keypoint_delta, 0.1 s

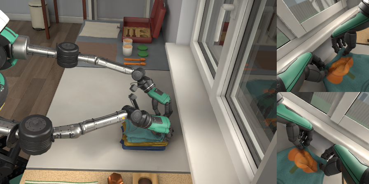R 145 804 826, 18 96 21, 96 -22 15, 5, tips 14 39 123, 21 58 126, 5 59 125, -13 53 122, -28 54 109. L 153 804 928, 13 96 -23, -90 22 37, 1, tips 20 -41 124, 21 -58 126, 4 -56 125, -12 -50 122, -28 -52 109. Base. Camera 870, 3 58 81, 100 -6 0

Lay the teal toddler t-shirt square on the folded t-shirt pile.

R500504499512498501503499500t501500500i500499499m499500499r500505499l500506500 L499503500515499498506499502t496500499i500503498m500499499r499494500l500494500 B500500500
